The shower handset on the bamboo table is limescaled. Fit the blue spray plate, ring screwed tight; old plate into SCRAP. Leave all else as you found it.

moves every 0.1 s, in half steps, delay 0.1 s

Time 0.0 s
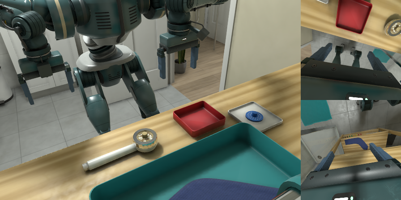C534 R420597404500600500587500550110e353524434 L518589422500600500413499451110e560541484

hold
B505501499
B517502496
B533503491
B546505488
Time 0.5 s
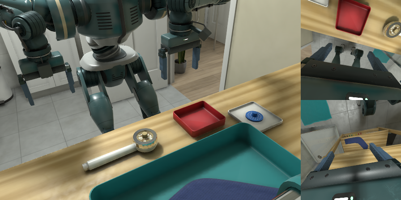C534 R422596401500600499587500549110e355524432 L519589418500600499413499451110e562541481

B553506486
B554506486
B548505487
B536504490
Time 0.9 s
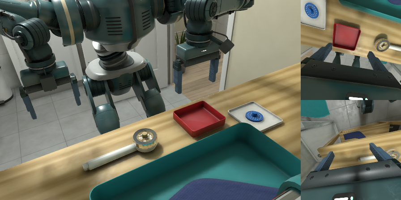C534 R429597385500600500589500546110e364524419 L528589399499600500411499454110e573541459

B521502495
hold
hold
hold
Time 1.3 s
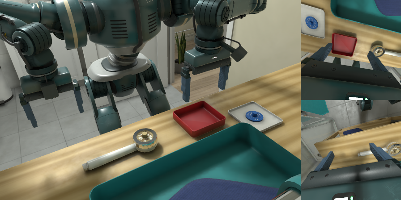C534 R433597377500600500590500544110e368524411 L532589389499600500410499456110e578542448

hold
hold
hold
hold
R513508491507520503460 L482506496500502500486
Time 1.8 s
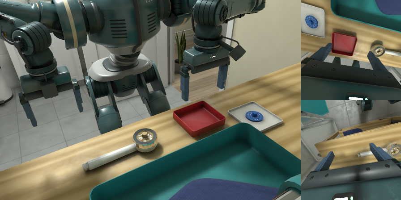C534 R433597378500600500590500544110e368524412 L531589389499600500410499456110e578542449

R531514481513544505460 L460514489500504500500
R540518477523568505460 L438524482500506500500
R544520476530586504461 L422528480500508500500
R549520475532592497500 L411530478499510498500
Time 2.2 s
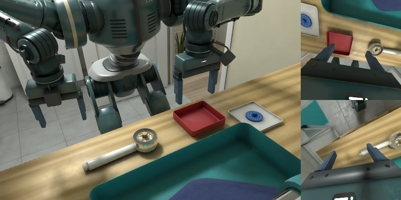C534 R438599374498599510599500516090e378518405 L524592387499600500409499458096e573543444

R552520473531594492500 L408532474499508498500
R554520472530594486500 L408532474500508500500
R554518469526592481500 L412530477500508500500
R548518471521584481500 L423530481500508500500
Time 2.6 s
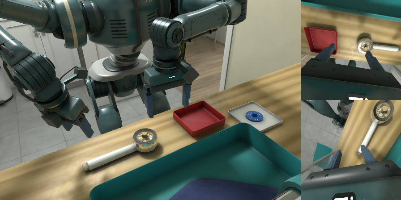C534 R450604369517594529586500448060e388520397 L504599382500600500407500465096e557546435

R540518474516570481500 L437528484500508500500
R531518481508542487500 L457524488
R520518486501516494500 L477520495
R510512493499504498500 L490512497
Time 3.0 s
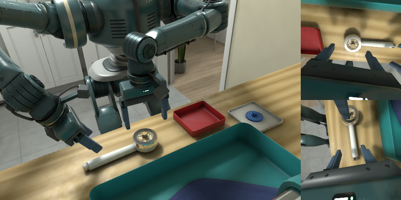C534 R458608363543587525550501413060e386525395 L490605379500600501405501469096e544549431

hold
hold
hold
hold
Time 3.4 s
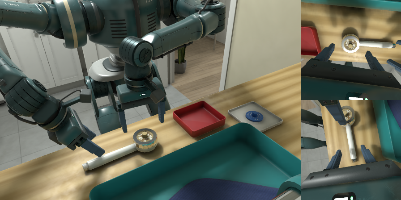C534 R460609362544587524548500412060e387526394 L489607378500600500405500469096e543550430

R494518499500502500490 L501516502500500500494
R492536499500506500500 L502534503
R490548497500506500500 L502546503
R493550497500504500500 L501548502
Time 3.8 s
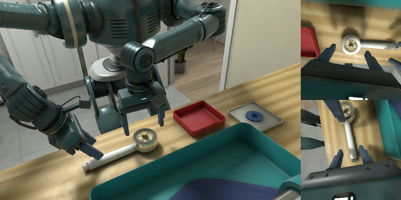C534 R458614362545587523546500411050e387527393 L489611379500600500405500469090e543552430

R497544500 L500540500
R500532500 L498530501
R500516500 L498516501
hold
